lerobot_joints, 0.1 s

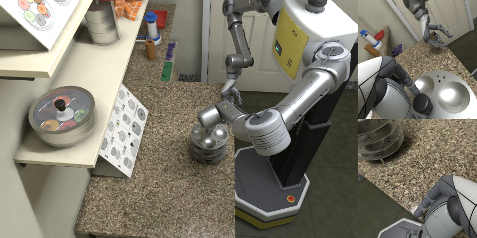R joints 12 62 -86 131 1 -42 111, 246 -127 910, -42 55 -72, 88 5 -47, 13, tips 15 30 134, 16 72 136, 7 47 80, -11 44 71. L joints 82 54 -110 124 87 -21 -25, 464 84 1037, 0 1 -100, 21 98 1, 23, tips 14 -23 134, 16 -79 135, 7 -47 80, -11 -43 71. Torso joints 939. Base. Camera 745 899 2141, -11 -63 -77, -97 22 -4
{"right_j1.pos": 12.0, "right_j2.pos": 61.5, "right_j3.pos": -86.2, "right_j4.pos": 131.3, "right_j5.pos": 1.2, "right_j6.pos": -42.1, "right_j7.pos": 110.7, "right_grip.pos": 13, "right_thumb_x.pos": 15.2, "right_thumb_y.pos": 30.0, "right_thumb_z.pos": 134.3, "right_index_x.pos": 16.0, "right_index_y.pos": 71.7, "right_index_z.pos": 135.7, "right_middle_x.pos": 7.2, "right_middle_y.pos": 47.1, "right_middle_z.pos": 80.0, "right_ring_x.pos": -10.6, "right_ring_y.pos": 43.5, "right_ring_z.pos": 71.4, "left_j1.pos": 82.1, "left_j2.pos": 53.6, "left_j3.pos": -110.0, "left_j4.pos": 123.6, "left_j5.pos": 87.3, "left_j6.pos": -21.4, "left_j7.pos": -25.0, "left_grip.pos": 23, "left_thumb_x.pos": 14.1, "left_thumb_y.pos": -23.2, "left_thumb_z.pos": 133.9, "left_index_x.pos": 15.8, "left_index_y.pos": -78.7, "left_index_z.pos": 135.3, "left_middle_x.pos": 7.0, "left_middle_y.pos": -47.1, "left_middle_z.pos": 80.4, "left_ring_x.pos": -10.6, "left_ring_y.pos": -43.4, "left_ring_z.pos": 71.0, "t1.pos": 939.2, "forward.pos": 0.0, "left.pos": 0.0, "turn_left.pos": 0.0}

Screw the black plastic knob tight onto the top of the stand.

{"right_j1.pos": 12.2, "right_j2.pos": 61.6, "right_j3.pos": -86.4, "right_j4.pos": 131.3, "right_j5.pos": 1.0, "right_j6.pos": -42.2, "right_j7.pos": 110.9, "right_grip.pos": 13, "right_thumb_x.pos": 15.4, "right_thumb_y.pos": 29.6, "right_thumb_z.pos": 134.3, "right_index_x.pos": 15.8, "right_index_y.pos": 71.3, "right_index_z.pos": 135.6, "right_middle_x.pos": 7.1, "right_middle_y.pos": 46.8, "right_middle_z.pos": 79.8, "right_ring_x.pos": -10.5, "right_ring_y.pos": 43.5, "right_ring_z.pos": 71.5, "left_j1.pos": 67.2, "left_j2.pos": 58.2, "left_j3.pos": -99.0, "left_j4.pos": 127.9, "left_j5.pos": 55.1, "left_j6.pos": -28.5, "left_j7.pos": 9.7, "left_grip.pos": 23, "left_thumb_x.pos": 13.8, "left_thumb_y.pos": -23.7, "left_thumb_z.pos": 133.9, "left_index_x.pos": 15.8, "left_index_y.pos": -79.1, "left_index_z.pos": 135.2, "left_middle_x.pos": 7.0, "left_middle_y.pos": -47.3, "left_middle_z.pos": 80.7, "left_ring_x.pos": -10.6, "left_ring_y.pos": -43.4, "left_ring_z.pos": 71.1, "t1.pos": 938.9, "forward.pos": 0.1, "left.pos": -0.1, "turn_left.pos": 0.0}
